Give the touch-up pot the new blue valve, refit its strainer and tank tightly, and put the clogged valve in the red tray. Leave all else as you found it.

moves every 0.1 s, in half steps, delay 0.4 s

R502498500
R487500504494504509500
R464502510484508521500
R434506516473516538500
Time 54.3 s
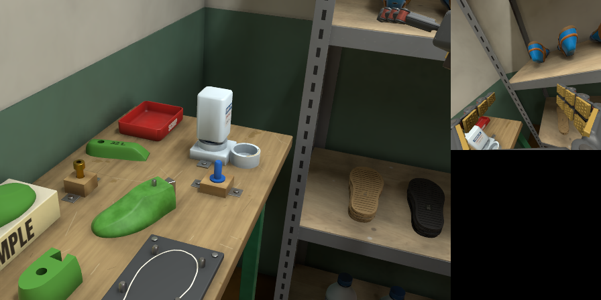C529 R585551447486518597594533508132e643447380

R409512520462524550500
R394514521457530559500
R392514521456534561500
R399512520456538561500
R405512519459540559500
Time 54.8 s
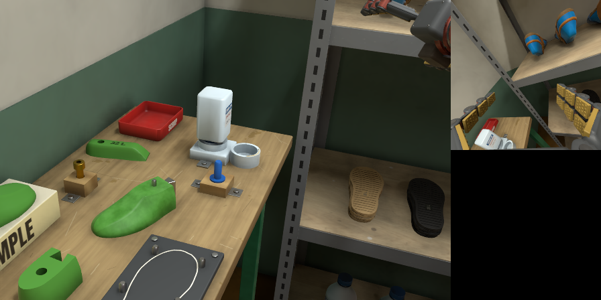C529 R576553449489528595587550495132e641447380

R411512518461544558500
R418514517463548556500
R422512514464550554500
R428514513464552552500
R437514511466556551500
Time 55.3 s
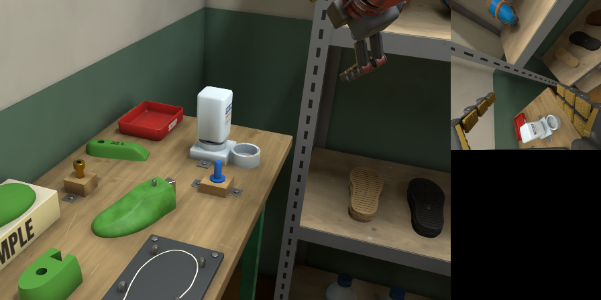C529 R549557453497558582542575449132e629447383

R443514510469560547500
R450514507470562543500
R454514506470562541500
R458516507470564539500
R462516505469568535500
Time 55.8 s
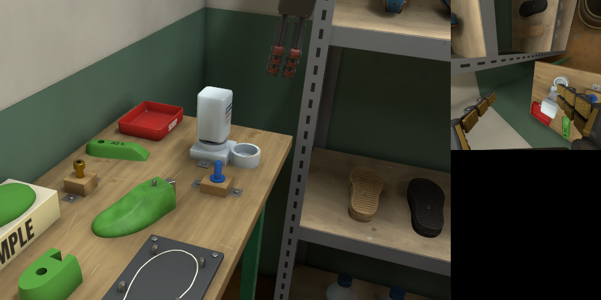C529 R530561457500579561478560423132e615448388

R462514505470570531500
R462514505471570527500
R463514503471572523500
R463514503470574519500
R463514503471572515500
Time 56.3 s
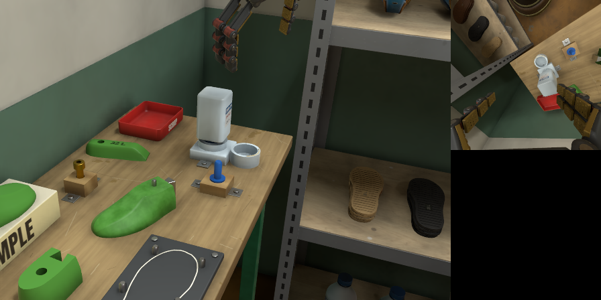C529 R519565459501593538422524443132e604452396

R465514504472570511500
R471510503476560508500
R478506500483546505500
R488502500489528504500
R494498499493516503500
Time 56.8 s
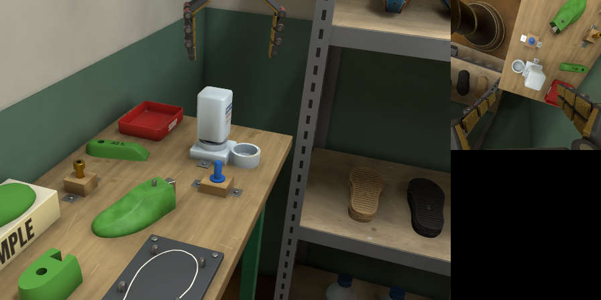C529 R508570460501599512400501500132e593457406

R500496498498508502500
Re491516502
hold
R500498498
hold
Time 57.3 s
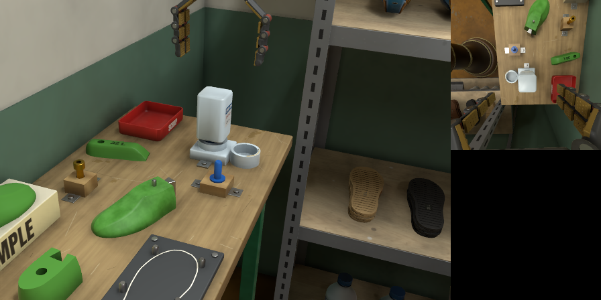C529 R503572461500600500405500531132e587462412

hold
hold
R505494497
R505492497
R505492497
hold
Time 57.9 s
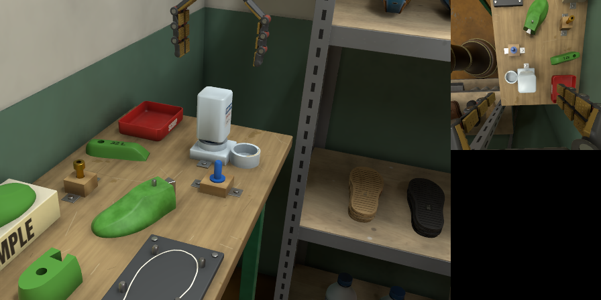C529 R503572461500600500405500531132e587462412

hold
hold
R500518498500500500460
R496542497500502502460
R496568497500504502460
R496576497
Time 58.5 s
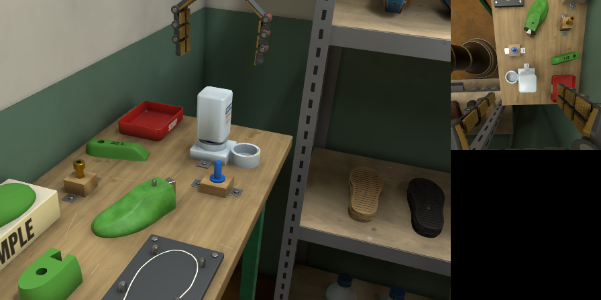C529 R504571461500600500405500531132e588462412

R501576496500502500460
R502568498502500500460
R502550498
R505532497
R502510498
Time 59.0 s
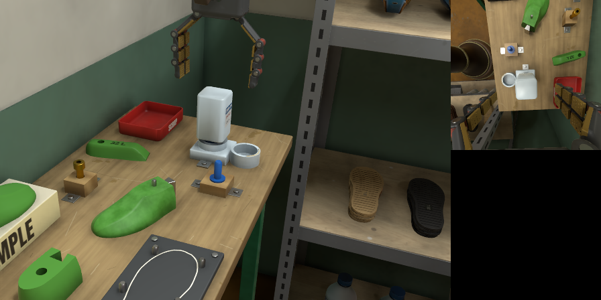C529 R503583461500600500406500533122e584467414

R502500498500500502500
R502496498
R502496498500500500460
hold
hold
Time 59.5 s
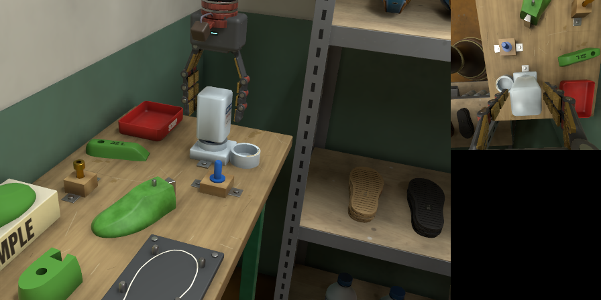C529 R502596460500600500406500533082e581472416

hold
hold
hold
hold
hold
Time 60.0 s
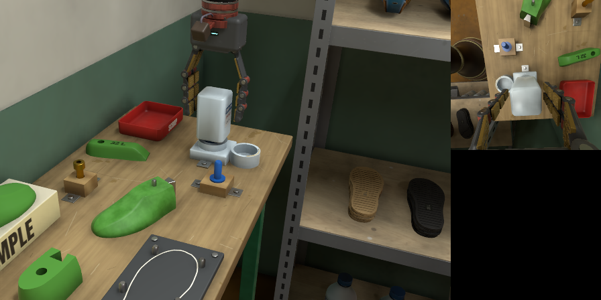C529 R502596461500600500406500533081e581472416

hold
hold
R505496497500496500500
R505496497500470500500
R503496496500440500500
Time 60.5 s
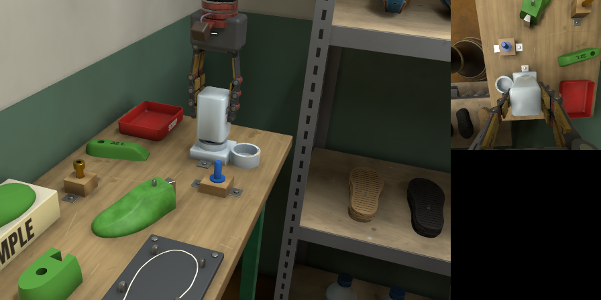C529 R502596461500600500406500533055e581472416

R505496497500408500500
R505496497500390500500
R504496499500380500500
R504496499500380500500
R505496497500380500500
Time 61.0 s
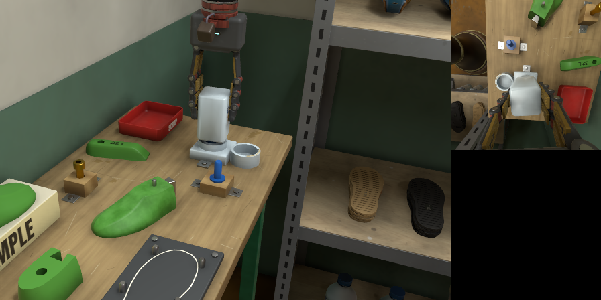C529 R502595461500600500401500515055e581472416

R505496497500380500500
R504496499500380500500
R504496499502380500500
R504496499502380500500
R504496499502380500500
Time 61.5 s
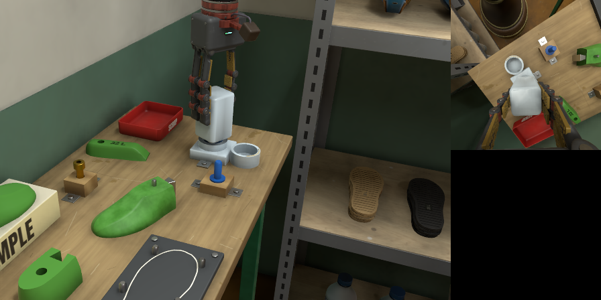C529 R502595460500600500434500425055e581471416

R504496499502380498500
R504496499502380498500
R504496499502380500500
R504496499502380500500
R504496499502380500500
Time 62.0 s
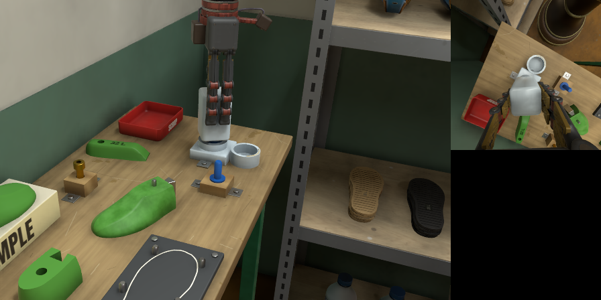C529 R502595460499600500531500405055e580471416

R504496499502380500500
R504496499502380500500
R504496499502382500500
R504496499502396500500
R502496498502416500500
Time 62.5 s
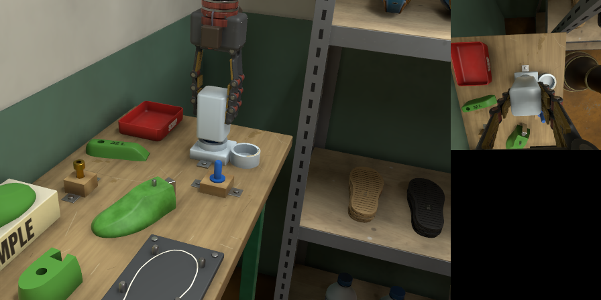C529 R502595460500600499598500478055e580470416

R502496498502450500500
hold
Re509526496
Re509526496
hold
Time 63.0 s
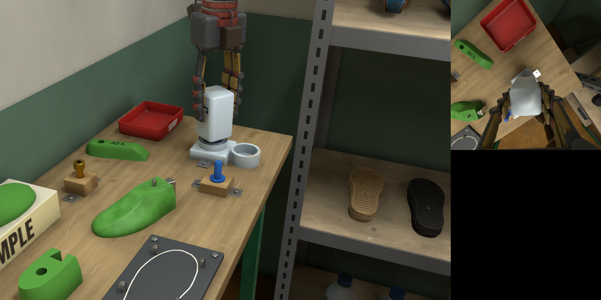C529 R502595460500600500576500564055e580470416

hold
hold
R502496498502500502527
hold
hold
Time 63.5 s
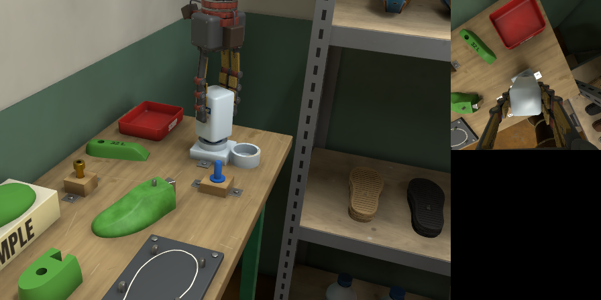C529 R502595460500600500571500571055e581472416

hold
hold
hold
R502496498
hold
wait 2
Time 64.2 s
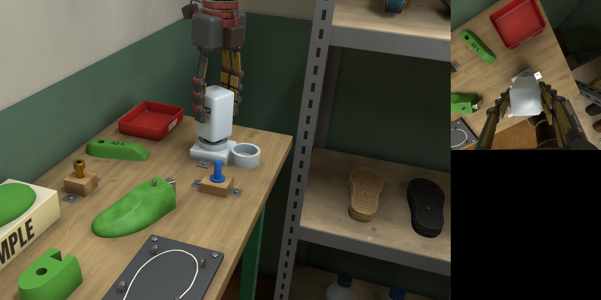C529 R502595460500600500571500571066e581472416

R502496498500516500500
R502496498500546500500
R502496498500578500500
R502496498500602500500
R502496498500614500500
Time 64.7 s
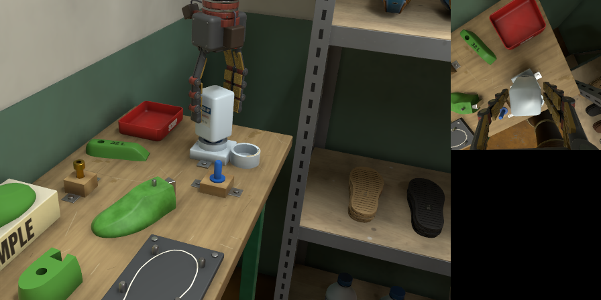C529 R502595460499600500571500570082e581472416

R502496498500618500500
R502496498500618500500
R502496498500618500500
R504498499500618500500
R504498499502618500500
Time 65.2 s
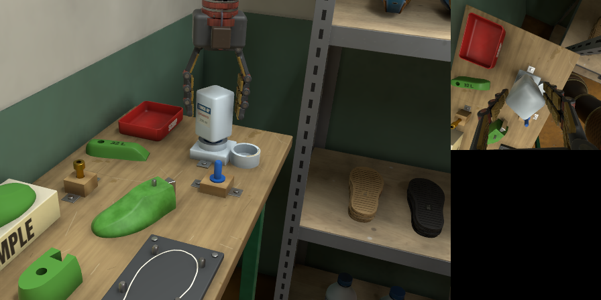C529 R502595461500600500600500500082e581472416

R502496498502618500500
R501494496500618502500
R502496498500618502500
R504496499500618500500
R502496498500618500500
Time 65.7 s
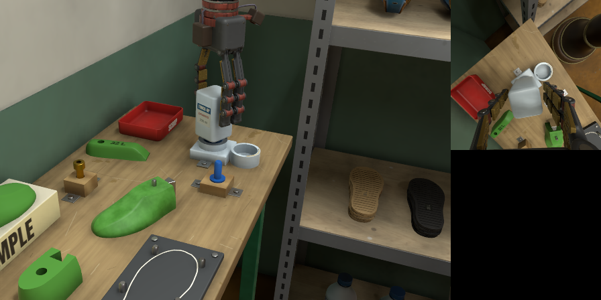C529 R503595461500600501551500414082e580471416

R502496498500618502500
R502496498500618502500
R502496498500618502500
R503496496500618500500
R503498496500618500500
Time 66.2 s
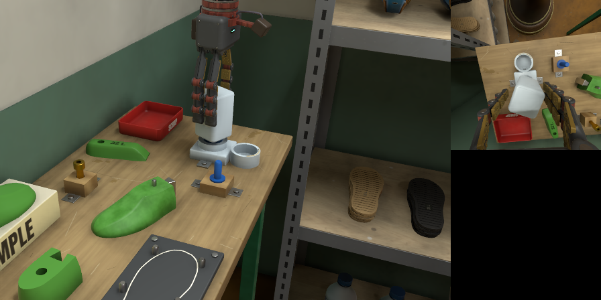C529 R502595461500600501452500412082e580471416

R502496498500618502500
R502496498500620502500
R502494498500612502500
R503494496500596500500
R502496498500566500500
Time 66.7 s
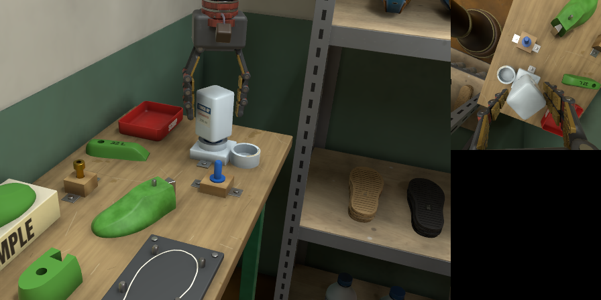C529 R502595460500600501400500497082e580470416

R502496498500532500500
hold
hold
R502496498500500502460
hold
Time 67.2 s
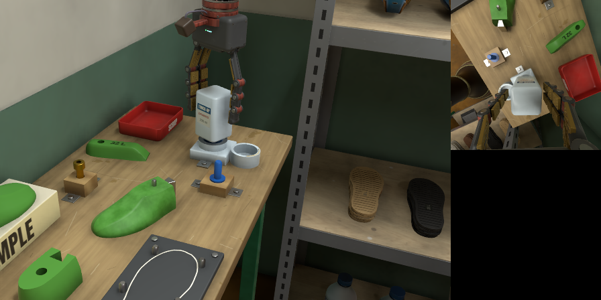C529 R503595461500600501428500570082e580470416

R502496498500500500500
hold
hold
hold
hold
